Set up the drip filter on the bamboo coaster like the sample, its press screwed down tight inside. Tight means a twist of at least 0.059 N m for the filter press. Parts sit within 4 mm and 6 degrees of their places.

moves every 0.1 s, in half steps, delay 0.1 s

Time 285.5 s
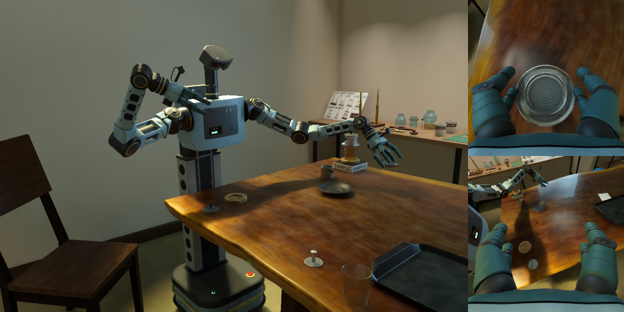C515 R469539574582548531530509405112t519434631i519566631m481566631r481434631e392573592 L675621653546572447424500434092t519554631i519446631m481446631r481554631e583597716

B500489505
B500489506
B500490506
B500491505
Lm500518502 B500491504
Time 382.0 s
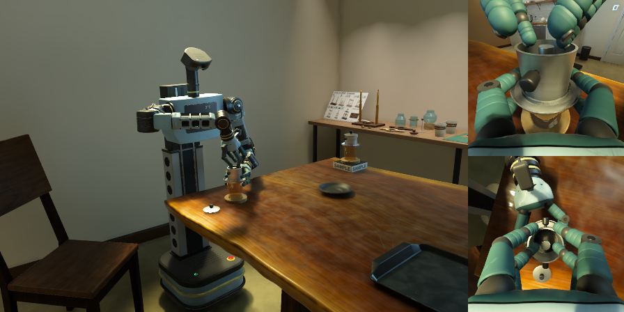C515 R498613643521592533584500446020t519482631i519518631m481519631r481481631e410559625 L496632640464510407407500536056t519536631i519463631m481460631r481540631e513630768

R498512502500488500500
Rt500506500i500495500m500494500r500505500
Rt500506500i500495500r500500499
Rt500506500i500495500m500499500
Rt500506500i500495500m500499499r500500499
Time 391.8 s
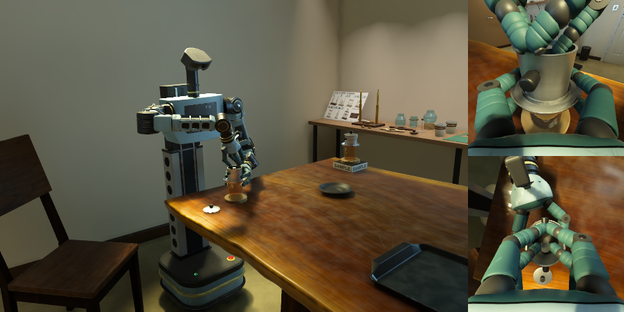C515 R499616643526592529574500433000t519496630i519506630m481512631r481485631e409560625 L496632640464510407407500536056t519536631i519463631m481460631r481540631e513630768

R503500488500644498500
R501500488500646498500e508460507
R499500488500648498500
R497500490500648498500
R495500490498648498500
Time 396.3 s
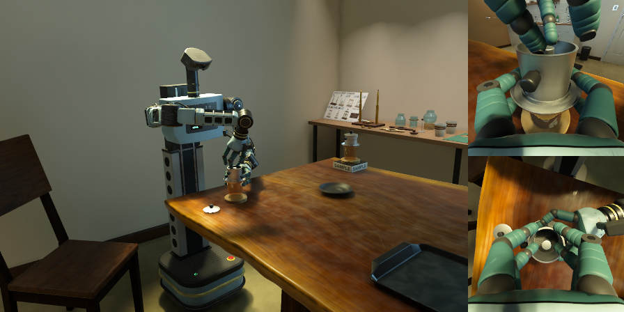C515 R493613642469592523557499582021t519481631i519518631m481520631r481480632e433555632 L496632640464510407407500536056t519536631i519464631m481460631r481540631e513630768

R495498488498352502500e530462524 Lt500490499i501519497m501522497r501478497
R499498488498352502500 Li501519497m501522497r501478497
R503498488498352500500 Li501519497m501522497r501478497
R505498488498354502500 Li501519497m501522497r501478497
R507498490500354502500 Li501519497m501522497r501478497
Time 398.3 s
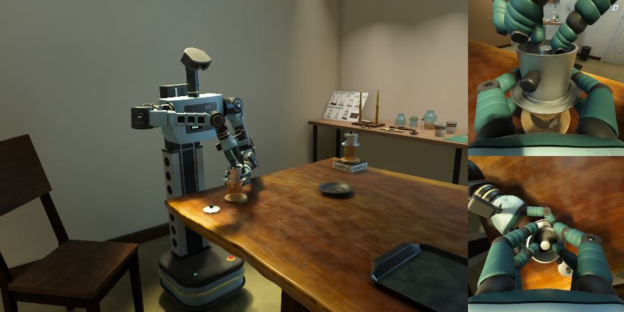C515 R500613642535593514537500407021t519481631i519518631m481519631r481481631e404555625 L496632640464510407407500536056t519536631i519464631m481460631r481540631e514630768

R493504514502374498500e550520501 Li501518497m501522497r501478497e496500500
R493508510502400498500 Li501518497m501522497r501478497
R495514508500436500500 Li501518497m501522497r501478497
R498514504500468500500t500506500i500494500m500495500r500505500 Li501518497m501522497r501478497
Li501518497m501522497r501478497
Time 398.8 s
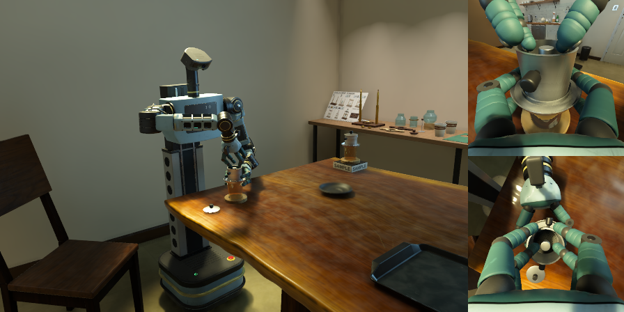C515 R498615644517592535590500457021t519482631i519518631m481519631r481481631e412560625 L496632640464510407407500536056t519536631i519464631m481460631r481540631e513630768

Rt500506500r500505500 Li501518497m501522497r501478497
Rt500506500i500494500m500495500r500499500 Li501518497m501522497r501478497
Rt500506500i500494500m500501500r500499500 Li501518497m501522497r501478497
Rt500506500i500494500m500501500 Li501518497m502522497r502478497
Rt500505500i500494500 Li501518497m502522497r502478497
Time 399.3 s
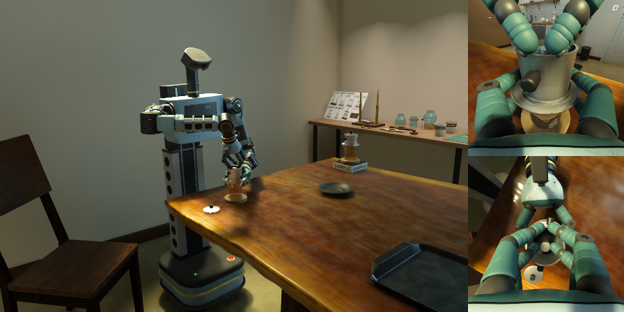C515 R498616644516592536591500459002t519492631i519509631m481515631r481482632e413561625 L496632640464510407407500536056t519536631i519464631m481460631r481540631e513630768

Rt500502498i500496498m500495498r500506498 Li502518497m502522497r502478497
R500500502500504500500t500508495i500488493m500485494r500516494 Li502518497m502522497r502478497
R500500502500524500500t500514491i500478486m500475488r500526488 Li502518497m502522497r502478497
R502500500500550500500t500519489i500472481m500470483r500532482 Li502518497m502522497r502478497
R504500496500588500500t500518490i500473482 Li502518497m502522497r502478497
R507500492500618500500t500517490 Li502518497m502522497r502478497
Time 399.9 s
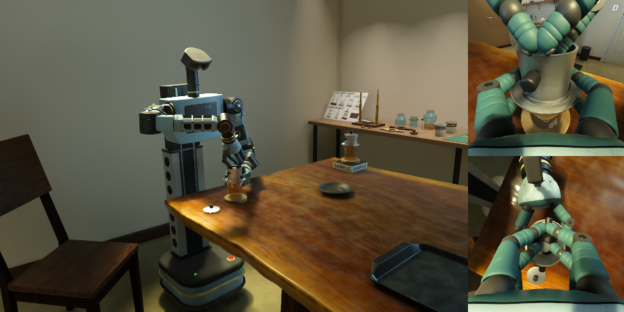C515 R498616644519592534586500449000t519495629i519505630m481513630r481485631e411560625 L496632640464510407407500536056t519536631i519464631m481460631r481540631e513630768

R507500490500638498500e464466502 Li502518497m502522497r502478497
R505500488500646498500e476464502 Li502518497m502522497r502478497
R503500488500650498500m500471483e496462504 Li502518497m502522497r502478497
R501500488500650498500e520464505 Li502518497m502522497r502478497
R499500488500650498500 Li502518497m502522497r502478497
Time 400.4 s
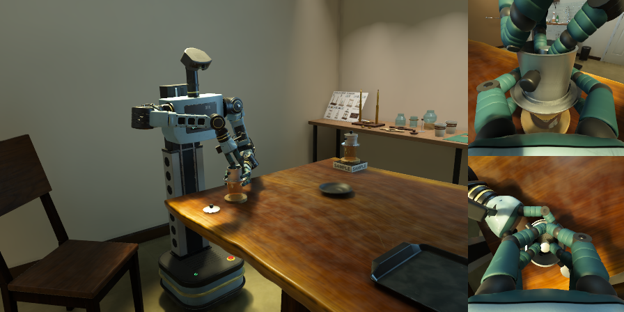C515 R500616641538593505512500401000t519496629i519505630m481512630r481485631e405555625 L496632640464510407407500536056t519536631i519463631m481460631r481540631e513630767

R495500490498650498500 Li502518497m502522497r502478497
R493498489498652498500 Li502518497m502522497r502478497
R491500491498652498500e587482520 Li502518497m502522497r502478497
R488500493498652500500r500530483 Li502518497m502522497r502478497
R486500497498652500500 Lt499491499i502519497m502522497r502478497
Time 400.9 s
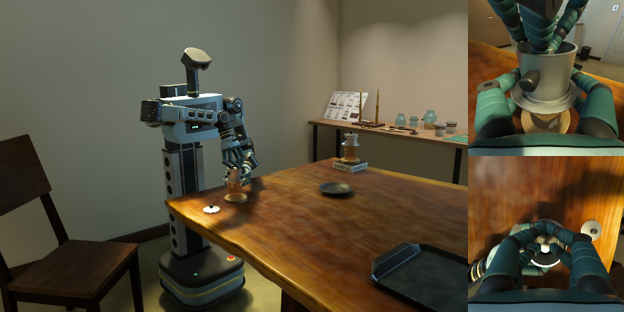C515 R498616637523593470420501440000t519496629i519505630m481512630r481485631e416549627 L496632640464510407407500536056t519536631i519463631m481460631r481540631e513630767

R486500499498652502500 Li502518496m502521497r502479497
R486500503498652502500 Li502518496m502521497r502479497
R486500507498652502500 Lt500492499i502518496m502521497r502479497
R487500509498652502500 Li502519497m502521498r502479497
R489500511498650502500 Li502518497m502520497r502480497
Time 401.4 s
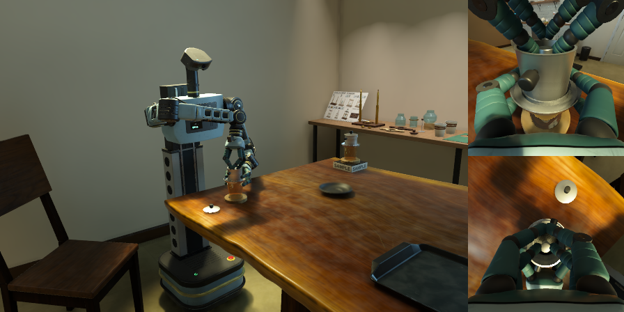C515 R495616637485593465409500541000t519496629i519505630m481513630r481485631e432550632 L496632640464510407407500536056t518535631i519463631m481460631r481540631e513630767

R489500513500650502500e537518516 Li502518497m502520497r502480497
R493500516500650500500e523518510 Li502518497m502520497r502480497
R495500516500648500500 Li502518497m502520498r502480497
R497500514500630500500 Li501518497m502520498r502480497
R499500510502606502500 Li501518497m501520498r501480497
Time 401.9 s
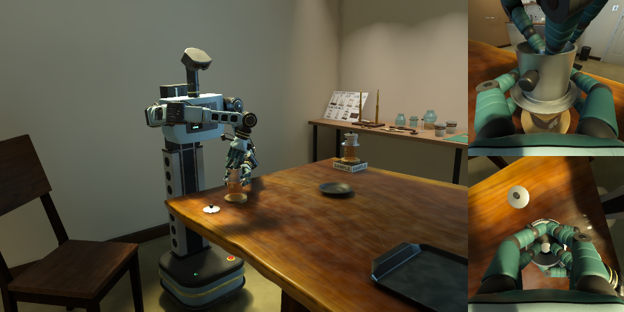C515 R493616640462592496490501599000t519496629i519505630m481513630r481486631e438554635 L496632640464510407407500536056t518535631i519463631m481460631r481540631e513631767

R499500508502584502500 Li501518497m501520497r501480497
R499500508502572500500 Li501518497m501521497r501479497
R500500506502562500500 Li501518497m501521497r501479497
R500500506502556500500 Li501518497m501521497r501479497
R500500504502550500500 L500498504500498500500i501518497m501521497r501479497
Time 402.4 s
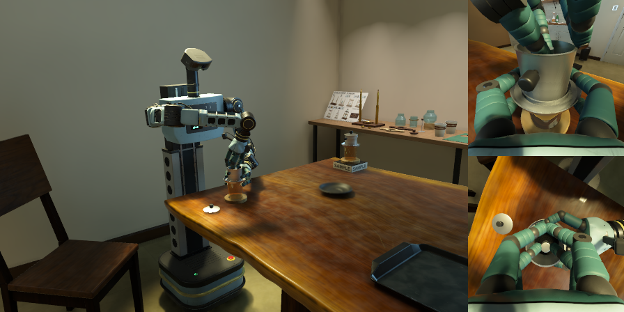C515 R493616642466592519550501587000t519496629i519505630m481513630r481486631e436556633 L496632640464510407407500536056t518536631i519463631m481460631r481540631e513631767

R500500504502542500500 Li501518497m501521497r501479497
R500500504502528500500 Li501518497m501521497r501479497
Li501519497m501521497r501479497
Li501519497m501522497r501479497
Li501518497m501521497r501479497
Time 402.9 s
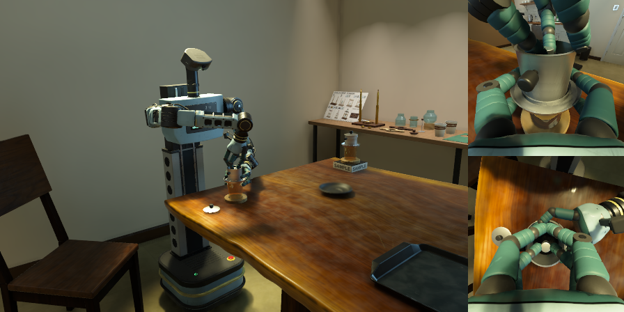C515 R494616643472592527570500571000t519496629i519505630m481513631r481486630e433557632 L496632640464510407407500536056t518536631i519463631m481460631r481540631e513631768

R498500502500502500500 Li501518497m501521497r501479497
Li501518497m501521497r501479497
Li501518497m501521497r501479497
Li501518497m501521497r501479497
R498500500 L500498502
R496500498 L498498498
R494500496t500514492i500476485m500473485r500527486
Rt500504497i500490493m500484493r500516493
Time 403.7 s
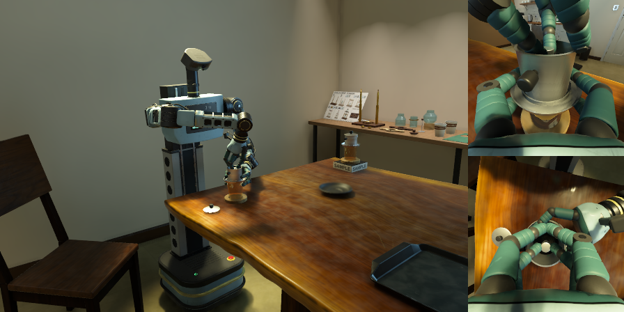C515 R494616643473592527571500571000t519496629i519505630m481513631r481486630e433557632 L496632640464510407407500536056t518536631i519463631m481460631r481540631e513631767

Rt500491501i500506500m500499499r500502499
R498500500t500487502i500513502m500504501r500496501
Ri500512502m500504500r500495501
Ri500510501m500503500r500495501
Ri500504500r500494501
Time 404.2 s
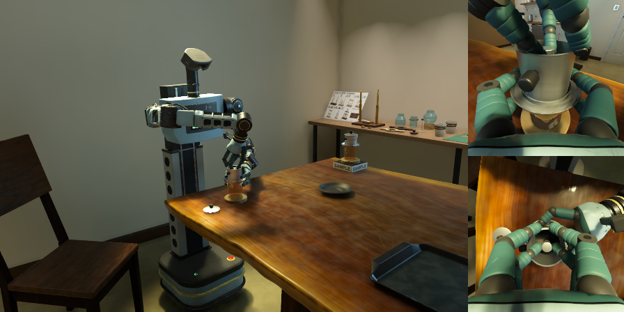C515 R493616642473592527571500570014t519484631i519514631m481517631r481485630e432557631 L496632639465510407407500536056t518536631i519463631m481460631r481540631e513631767

hold
R498492502r500493501
R498480502m500503501r500492502
R500464500 Lt500495500i500509499m501511500r501489500
R502452498m500501500r500494501 Lt500499500i500499500m500499500r500499500
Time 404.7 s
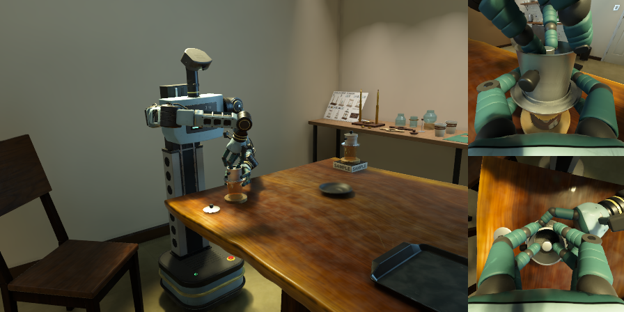C515 R493615642473592527571500570020t519482631i519518631m481519631r481481631e432556631 L496632639465510407406500535056t518536631i519464631m481460631r481540631e512631767

R509442493m500499500r500498500 Lt500502500i500498500m500498500r500502500
R515434487r500503500 Lt500504500i500496500m500496500r500504500
R519438483r500504499 Lt500512500i500490500m500491500r500510500
R515450485 Lt500511500i500490500m500491500
R511466491 L501498508t500511500i500489500m500490500r500510500
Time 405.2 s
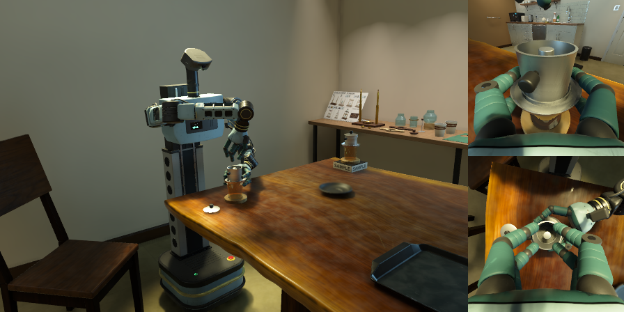C515 R496603640473592528571500570020t519482631i519518631m481518631r481480631e435552633 L496632639465510407406500535071t518544631i519457631m481453631r481547631e512631767

Rr500501500 L507498522m500496500r500503500
L513496543
L520492561
L525490572
L529488578
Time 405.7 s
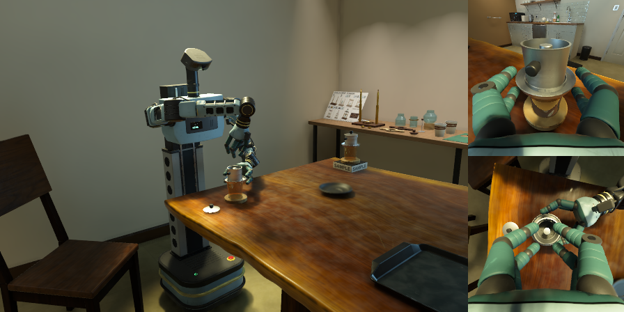C515 R497600639472592528571500570020t519482631i519518631m481518631r481482631e436551635 L499631646465510407406500535087t518552631i519448631m481447631r481552631e514630773

L525490574
L520492559
L511494539
L505496520
hold
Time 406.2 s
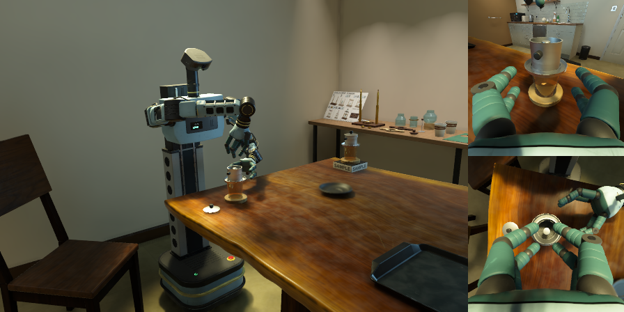C515 R497600639472592528571500570020t519482631i519518631m481518631r481482631e437551635 L503630659465510407406500535088t518552631i519448631m481447631r481552631e518626786

hold
hold
R500492496502488502500t500488500i500512500m500511500r500489500
R505488488502474502500t500484500i500516500m500516500r500484500e531490520
R508488474504454504500r500486500e552482535
R508492462504440506500e561484546
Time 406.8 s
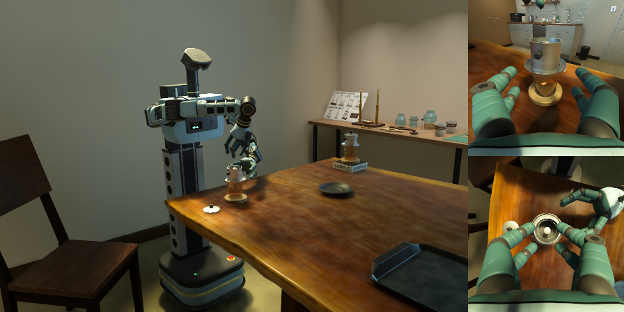C515 R497599638470592527567500574037t519473632i519526631m481526631r481474631e438550636 L503630659465510407406500535088t518552631i519448631m481447631r481552631e519625787

R505496454503430508500e565494550
R501500448503426510500e561506552
R497506450501424510500e551508543
R491510449501424510500
R485512451499422510500
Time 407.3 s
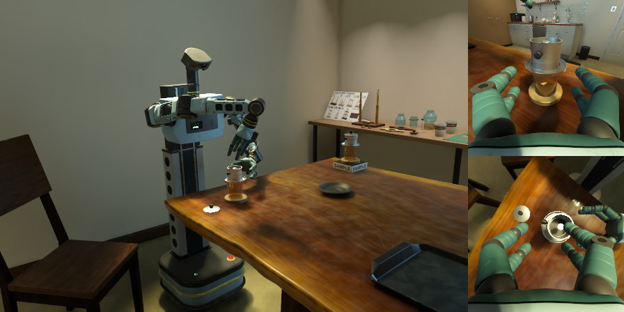C515 R499599628456589513527499596051t519466631i519534631m481534631r481466631e450549645 L503630659465510407406500535088t518552631i519448631m481447631r481552631e518625787

R479512453497422512500
R473514456497422512500
R469516460495424512500
R462518463495424510500
R458520469495424510500
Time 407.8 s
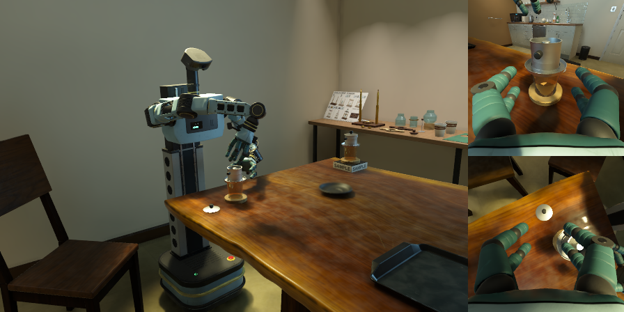C515 R495601618449585486474500596051t519466631i519534631m481534631r481466631e448547644 L503630659465510407406500535088t518552631i519448631m481447631r481552631e519625787

R454522475495424510500
R451524481493424510500
R451526487493424508500
R448526493493424508500
R448528497492426505500e416488466
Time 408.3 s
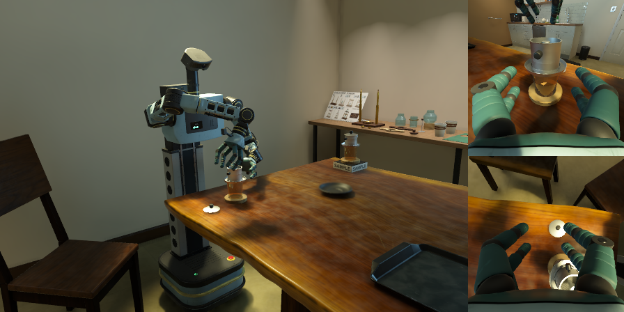C515 R486606612459581457428500569051t519466631i519534631m481534631r481466631e435541637 L503630659465510407406500535088t518552631i519448631m481447631r481552631e519625787

R446530500492426505500e412490470
R448532503490426503500
R447534507492424503500
R449536509492424503500e401508479
R451538511492426501500e385538474
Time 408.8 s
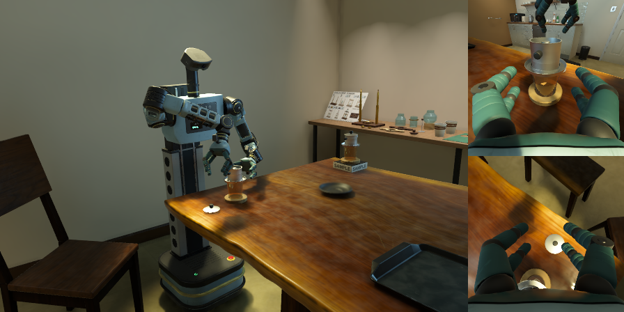C515 R477612611486576436403501522051t519466631i519534631m481534631r481466631e417538631 L503630659465510407407500535088t518552631i519448631m481447631r481552631e519625787

R453540511490426499500e371564476
R455542511490426497500e357582485
R459544511490424497500e348590502 Le496502498
R461544513490424495500e340594524
R465546512488424495500e343598544
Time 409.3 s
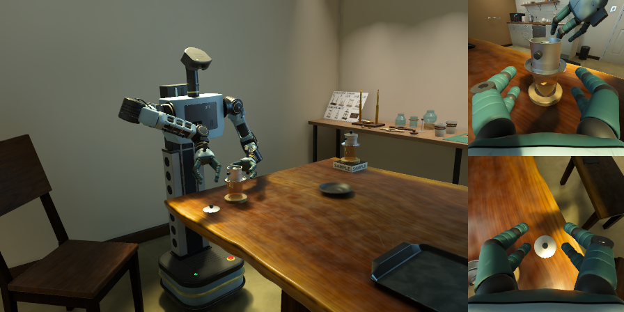C515 R468621612521572434405500470051t519466631i519534631m481534631r481466631e391550627 L503630659465510407407500535088t518552631i519448631m481447631r481552631e519625787

R469548510488424493500e347588564 Le498502498
R474550506489424491500e367570575
R478554503491424491500e393550575
R484552501493428491500e428532559
R492550497495434492500
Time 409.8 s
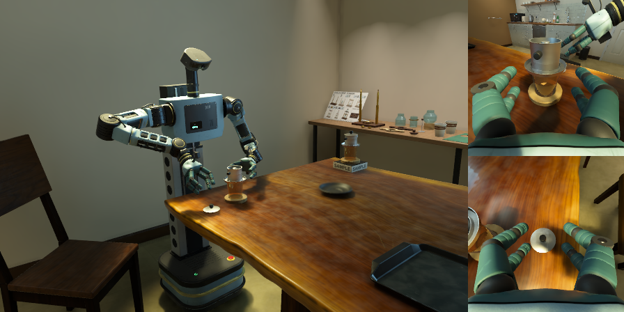C515 R464631615556566450434500425052t519466631i519534631m481534631r481466631e362566638 L503630659465510407406500535088t518552631i519448631m481447631r481552631e518625787

R498538496497448492500
R502526494498462494500
R502514496498478496500
hold
hold
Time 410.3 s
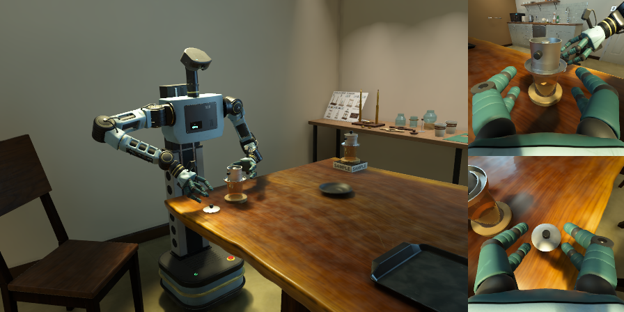C515 R464638614573562471464500407052t519466631i519534631m481534631r481466631e357568642 L503630659465510407406500535088t518552631i519448631m481447631r481552631e518625787

hold
hold
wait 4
R512508499t500505500i500490500m500490500r500505500
R524518494e527514480
R535528488t500505500i500495500m500495500r500505500e538522472
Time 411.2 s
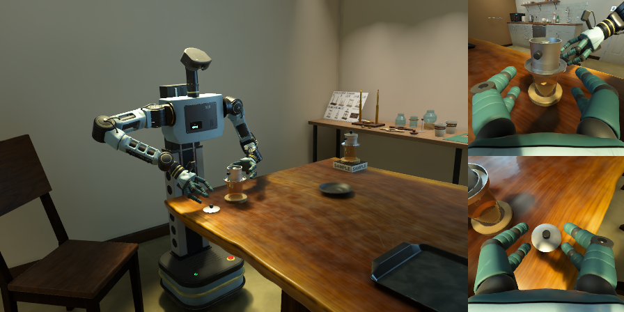C515 R464639614574562472465500406049t519467631i519533631m481533631r481467631e357568642 L503630659465510407406500535088t518552631i519448631m481447631r481552631e518625787

R539530487t500505500i500496500m500496500r500505500e540526473
R537528488t500505500r500505500e534528478
R529522492t500503499i500496499m500495499r500504499
R518514495t500506499i500490498m500489498r500510498
Rt500501500i500499500m500499500r500502500
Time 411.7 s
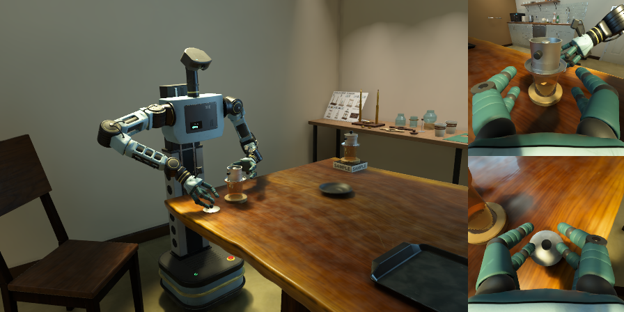C515 R471645611574562473465500406033t519475631i519524631m481524631r481474631e365573637 L503630659465510407406500535088t518552631i519448631m481447631r481552631e518625787

Ri500502501
Rm500505501
R500498502
Rt500505500i500495500m500495500r500505500
Ri500495500m500495500r500505500
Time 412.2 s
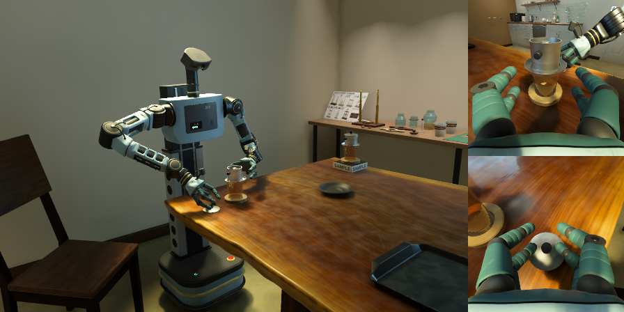C515 R472646611574562472465500406031t519476631i519524631m481523631r481477631e366574636 L503630659465510407406500535088t518552631i519448631m481447631r481552631e518625787

Rt500505500i500495500m500495500r500505500
Rt500505500i500495500m500495500r500505500
Rt500505500i500495500m500495500r500505500
Rt500505500i500495500m500495500r500505500
Rt500505500i500495500m500495500r500505500
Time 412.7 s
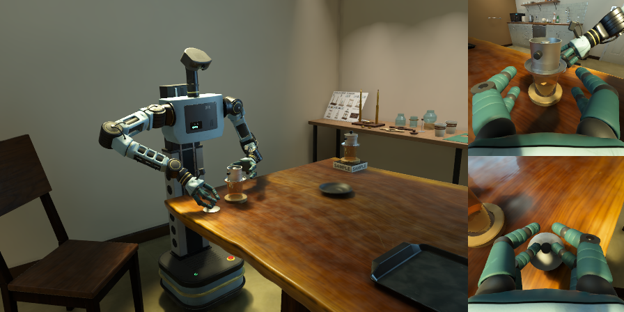C515 R472645611574562472465500406015t519485631i519516631m481516631r481484631e366574636 L503630659465510407406500535088t518552631i519448631m481447631r481552631e518625787

Rt500505500i500495500m500499500r500500499
Rt500505500i500495500r500499500
Rt500505500i500495500m500500499
Rt500505500i500495500
Rt500505500i500495500r500501500
